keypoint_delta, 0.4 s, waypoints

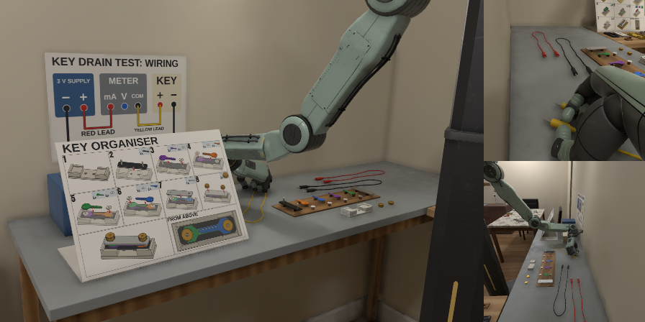R 67 463 1527, 10 84 53, 99 -10 -2, 0, tips 23 41 129, 25 66 131, 8 52 90, -13 49 80. Base. Camera 1265, 1 23 97, 100 -3 0

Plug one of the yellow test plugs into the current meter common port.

R508501500494506487494507489t500506497i501494497m500500494r500500494 B500500500
